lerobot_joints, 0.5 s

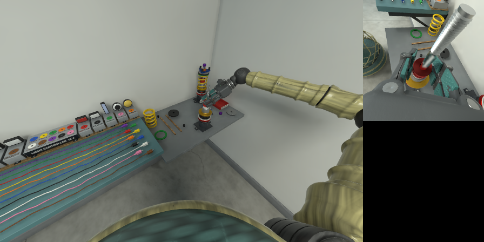R joints 109 68 71 102 140 60 -65, 730 -289 932, 8 76 -65, 100 -10 1, 40. Torso joints 487. Base. Camera 133 -17 1342, 73 -14 -67, -19 -98 0
{"j1.pos": 109.3, "j2.pos": 68.0, "j3.pos": 71.2, "j4.pos": 101.9, "j5.pos": 140.2, "j6.pos": 60.0, "j7.pos": -65.2, "grip.pos": 35, "t1.pos": 486.8, "forward.pos": 0.0, "left.pos": 0.0, "turn_left.pos": 0.0}

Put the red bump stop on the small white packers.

{"j1.pos": 109.1, "j2.pos": 68.1, "j3.pos": 71.1, "j4.pos": 102.1, "j5.pos": 140.3, "j6.pos": 59.8, "j7.pos": -65.3, "grip.pos": 86, "t1.pos": 486.6, "forward.pos": 0.0, "left.pos": 0.0, "turn_left.pos": 0.0}
